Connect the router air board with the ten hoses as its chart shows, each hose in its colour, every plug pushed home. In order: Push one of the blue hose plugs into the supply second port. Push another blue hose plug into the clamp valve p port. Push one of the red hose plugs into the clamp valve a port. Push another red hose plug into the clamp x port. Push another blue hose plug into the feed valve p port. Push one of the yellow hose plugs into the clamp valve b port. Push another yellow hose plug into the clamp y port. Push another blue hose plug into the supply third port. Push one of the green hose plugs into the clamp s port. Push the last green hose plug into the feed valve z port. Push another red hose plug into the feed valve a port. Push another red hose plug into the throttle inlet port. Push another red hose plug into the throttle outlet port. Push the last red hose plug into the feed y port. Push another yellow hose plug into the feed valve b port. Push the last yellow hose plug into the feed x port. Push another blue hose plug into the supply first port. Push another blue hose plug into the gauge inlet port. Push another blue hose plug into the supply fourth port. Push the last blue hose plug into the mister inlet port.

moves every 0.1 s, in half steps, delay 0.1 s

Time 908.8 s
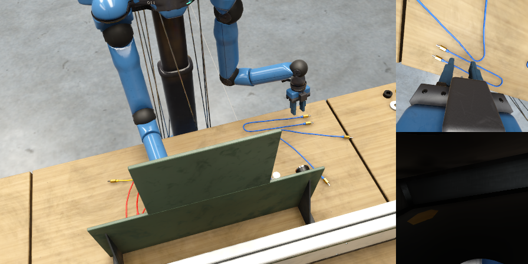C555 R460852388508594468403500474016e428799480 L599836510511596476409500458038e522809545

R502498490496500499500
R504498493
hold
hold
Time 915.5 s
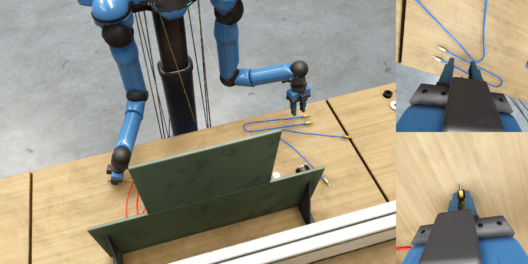C555 R385866440464593499497500600016e415809520 L599837509511597476409500458038e522809544

R500474498
R503450495500492500500
R507430489500482500500
R513412483500468498500
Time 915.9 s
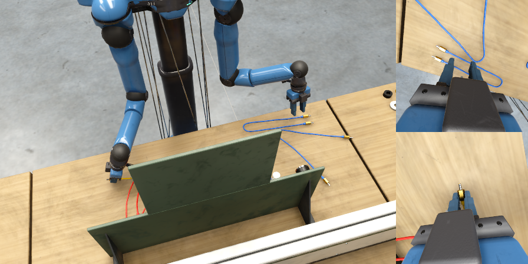C555 R386858440464593497492500600016e415809520 L599837509511597476409500458038e522809545

R519400474500454498500
R529402468500446498500
R540408463500442498500
R558420457498440500500
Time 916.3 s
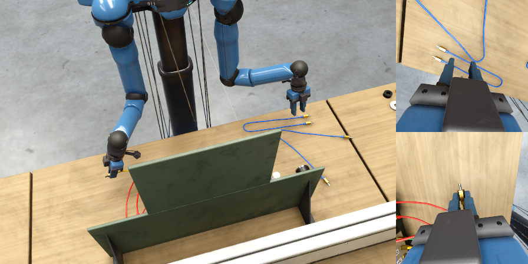C555 R392834433470594483453500588016e414809516 L599837509511597476409500458038e522809545

R576432453494438500500
R585438452492438500500
R587440452491438502500
R591452457493440504500
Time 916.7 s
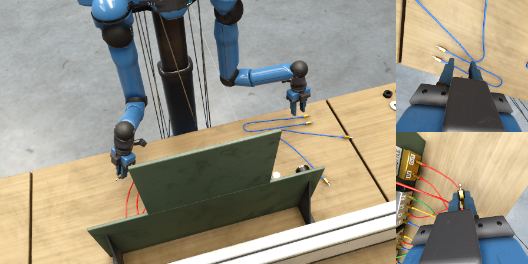C555 R410820422480592466418503556016e415808509 L599837509511597476409500458038e522809544

R596466465497442503500
R602488474501444502500
R610510483506446501500
R613520488508448502500
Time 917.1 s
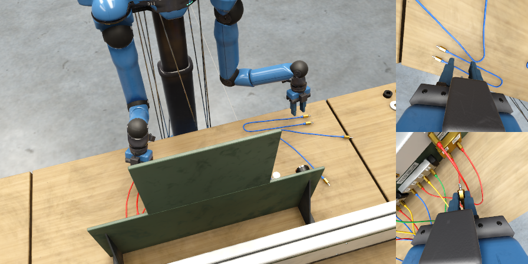C555 R430816416492592461402501522016e418808504 L599837509511597476409500458038e522809545

R612522490508448500500
R605522486506452500500
R591518474502460499500
R567516455502474499500
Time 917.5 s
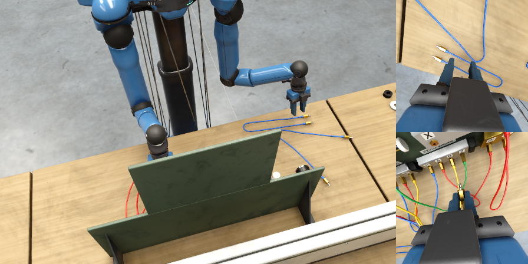C555 R454821413505594465401499484016e423806498 L599837509511597476409500458038e522809545

R545512439500486498500
R524510438
R514508446
R505504464
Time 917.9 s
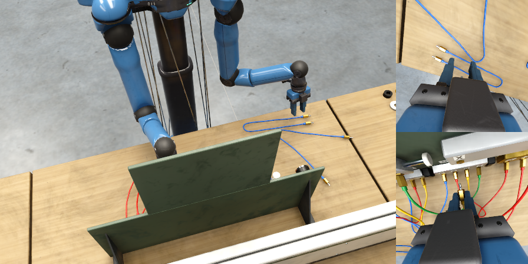C555 R463823401509594466403500474016e428803488 L599837509511597476409500458038e522809545

R502502484500500500500
R500500494
hold
R500500500
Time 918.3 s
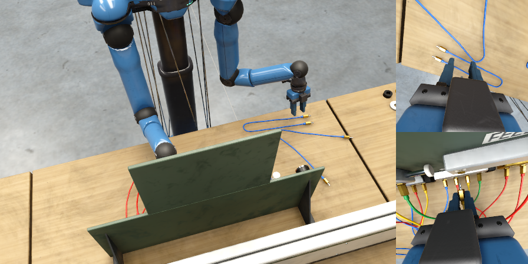C555 R463824397509594466403500474016e429801484 L599837509511597476409500458038e522809544

hold
hold
hold
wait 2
R496498491
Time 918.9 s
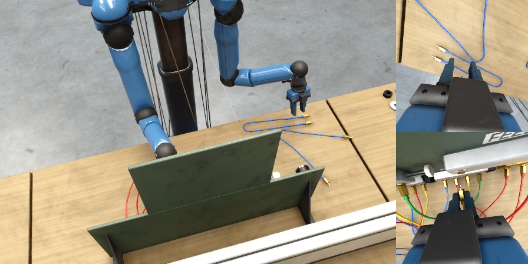C555 R464824397509594466403500474016e429801484 L599837509511597476409500458038e522809544

R494498484
R495498480
R497498481
R500500484
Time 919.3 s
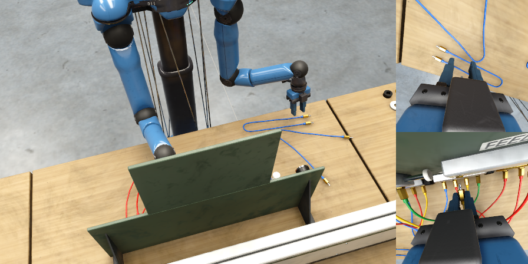C555 R463824394509594466403500474016e429800482 L599837509511597476409500458038e522809545

R504500485
R504498483
R505496481498500500500
hold
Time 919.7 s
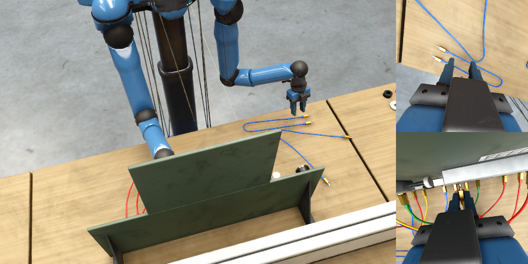C555 R463824391509594466403500474016e430798479 L599836509511596476409500458038e522809544

R503498488
hold
hold
R503496486496500499500
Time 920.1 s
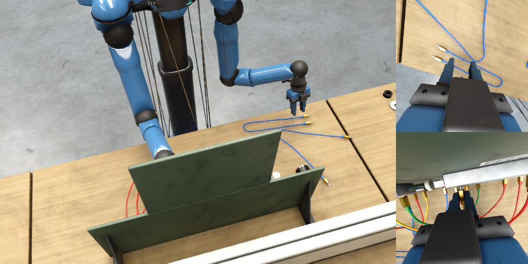C555 R463824390509594467403500474016e431798478 L599836509511596476409500458038e522809545

R505496479494500499500
R506496475
R507494471
R508494469492502498500
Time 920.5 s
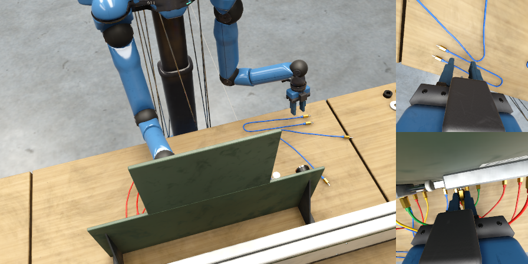C555 R464824389509594467403500474016e431797477 L599836510511596476409500458038e522809545

R507494473
R505494472492500498500
R505496474
R504498483494500499500
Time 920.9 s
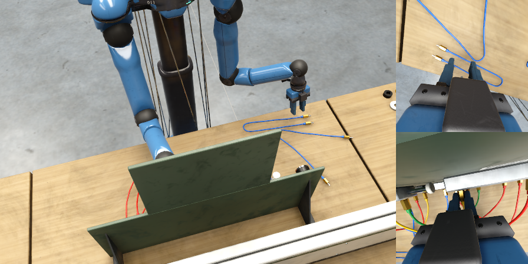C555 R464824388508594467403500474016e431797476 L599836510511596476409500458038e522809545

R502498490496500499500
R502500492
hold
hold
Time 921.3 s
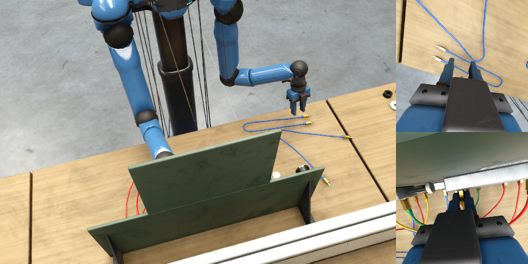C555 R464824388508594467403500474016e431797477 L599836509511596476409500458038e522809544

R500500498498500500500
R499500504500500500500
R499500506
hold
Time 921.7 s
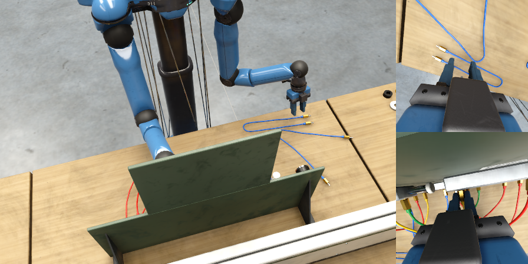C555 R464824388509594466403500474016e431798478 L599837509511597476409500458038e522809544

hold
R500500500
R501500496502500500511
hold
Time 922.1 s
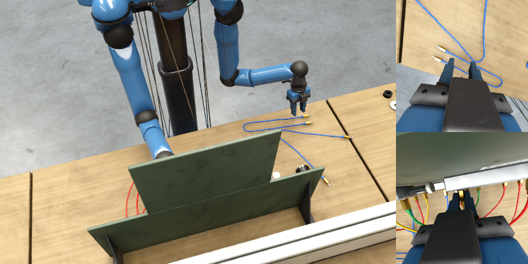C555 R464824388509594466403500474016e431798478 L599837509511597476409500458038e522809544

R501500496
hold
hold
hold
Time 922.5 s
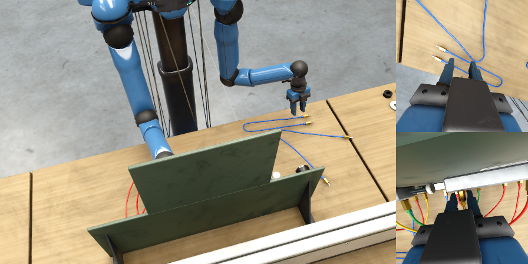C555 R464824388508594466403500474027e431797477 L599837509511597476409500458038e522809545

L500500498
R499490506 L503502486
R497480514 L510506470498498500500
R493470527 L519512443498496500500
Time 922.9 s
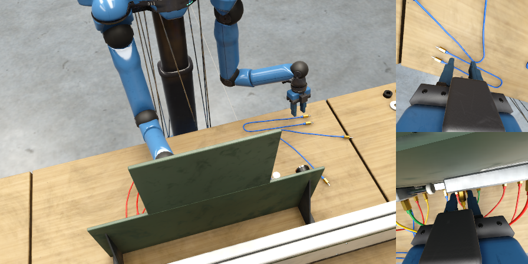C555 R464823388508594466403500474027e431797477 L600837508511597476409500458038e522809544

R487464542 L527518418497496497500
R477470564 L533522403497496497500
R464482584500502500511 L534522399497496497500
R437498583 L534520399495494497500
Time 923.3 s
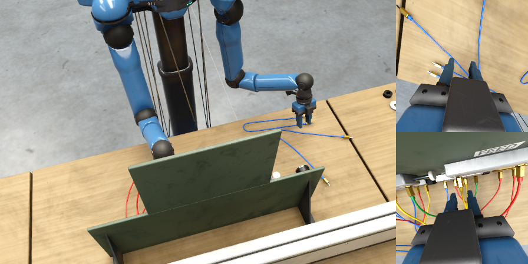C555 R461816398509594466403500474027e429800482 L605841491512596475410500456038e529808540

R411512574504504501500 L532518401494494499500
R390522565504506499500 L530512398494496499500
R378528556504506499500 L532504399495496497500
R374530550506506501500 L535500397497494497500
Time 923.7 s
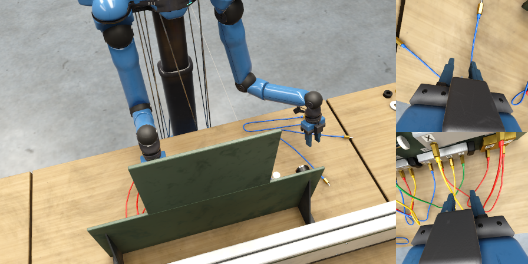C555 R443818414508594467403500477038e420806498 L613845469515595473412500452038e540805530

R374530550506508501500 L535502397497494497500
R375530553504508501500 L534520401495496497500
R375530553503508503500 L531538411494496499500
R375528553503508503500 L523536436496496499500
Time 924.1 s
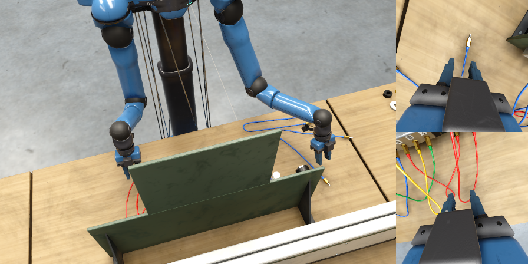C555 R415824425507595470402501482038e414809512 L620847447517594471414500449038e550798517

R373528552504506501500 L512522460
R371530552503506503500 L507510481
R373530552503508503500 L501502494
R377528551505508503500
